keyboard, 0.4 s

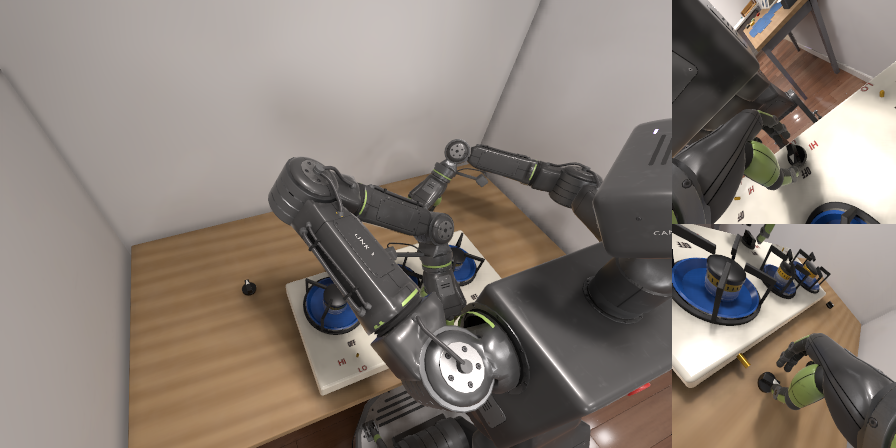R 285 740 686, 0 100 0, -75 0 -66, 27, tips 15 26 124, 23 68 125, 6 68 125, -10 40 66, -21 39 59. L 232 696 339, 1 100 -1, -30 1 95, 45, tips 14 -17 124, 24 -77 125, 6 -76 125, -10 -40 66, -21 -39 59. Base. Camera 799, 3 74 67, 100 -3 0

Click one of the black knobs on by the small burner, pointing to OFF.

R> x1 L> r2 i1 e16
